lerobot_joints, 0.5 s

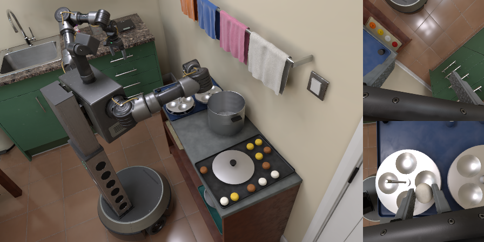R joints 100 26 -112 95 -47 11 -96, 576 -99 113, 8 41 -91, 98 -20 0, 34. L joints 147 50 -128 122 -80 33 163, 413 372 308, 0 0 -100, -16 99 0, 110. Torso joints 667. Base. Camera -286 -1155 1184, 43 58 -69, 72 -68 -12
{"right_j1.pos": 99.7, "right_j2.pos": 26.1, "right_j3.pos": -111.7, "right_j4.pos": 94.9, "right_j5.pos": -47.2, "right_j6.pos": 10.9, "right_j7.pos": -96.3, "right_grip.pos": 31, "left_j1.pos": 146.6, "left_j2.pos": 50.3, "left_j3.pos": -128.1, "left_j4.pos": 122.3, "left_j5.pos": -80.0, "left_j6.pos": 32.8, "left_j7.pos": 162.5, "left_grip.pos": 100, "t1.pos": 666.6, "forward.pos": 0.0, "left.pos": 0.0, "turn_left.pos": 0.0}

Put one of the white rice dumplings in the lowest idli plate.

{"right_j1.pos": 96.5, "right_j2.pos": 22.0, "right_j3.pos": -112.8, "right_j4.pos": 88.5, "right_j5.pos": -45.1, "right_j6.pos": 12.9, "right_j7.pos": -102.0, "right_grip.pos": 29, "left_j1.pos": 146.6, "left_j2.pos": 50.4, "left_j3.pos": -128.2, "left_j4.pos": 122.3, "left_j5.pos": -80.0, "left_j6.pos": 32.8, "left_j7.pos": 162.4, "left_grip.pos": 100, "t1.pos": 666.7, "forward.pos": 0.0, "left.pos": 0.0, "turn_left.pos": 0.0}
